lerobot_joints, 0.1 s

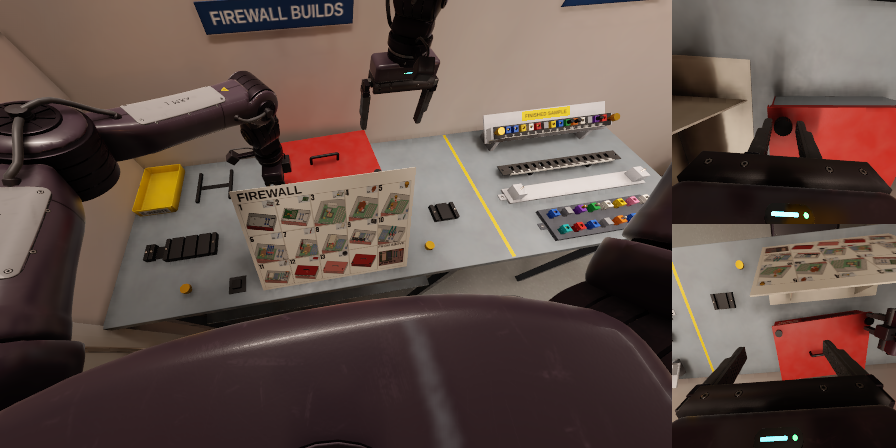R joints 135 27 -132 89 -74 39 142, 536 -203 340, 0 0 -100, 0 100 0, 110. L joints 91 13 -108 65 -74 9 52, 573 77 115, 0 -1 -100, 100 -2 0, 33. Torso joints 812. Base. Camera 123 -13 665, 48 -8 -87, -17 -99 0
{"right_j1.pos": 135.3, "right_j2.pos": 27.2, "right_j3.pos": -131.8, "right_j4.pos": 88.7, "right_j5.pos": -73.9, "right_j6.pos": 39.5, "right_j7.pos": 142.4, "right_grip.pos": 100, "left_j1.pos": 91.5, "left_j2.pos": 13.3, "left_j3.pos": -108.0, "left_j4.pos": 65.2, "left_j5.pos": -73.5, "left_j6.pos": 8.9, "left_j7.pos": 51.6, "left_grip.pos": 30, "t1.pos": 811.5, "forward.pos": 0.0, "left.pos": 0.0, "turn_left.pos": 0.0}

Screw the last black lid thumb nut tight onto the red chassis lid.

{"right_j1.pos": 135.3, "right_j2.pos": 27.1, "right_j3.pos": -131.8, "right_j4.pos": 88.7, "right_j5.pos": -73.9, "right_j6.pos": 39.5, "right_j7.pos": 142.3, "right_grip.pos": 100, "left_j1.pos": 91.6, "left_j2.pos": 12.4, "left_j3.pos": -108.4, "left_j4.pos": 64.6, "left_j5.pos": -74.1, "left_j6.pos": 8.8, "left_j7.pos": 51.9, "left_grip.pos": 11, "t1.pos": 811.5, "forward.pos": 0.0, "left.pos": 0.1, "turn_left.pos": 0.0}
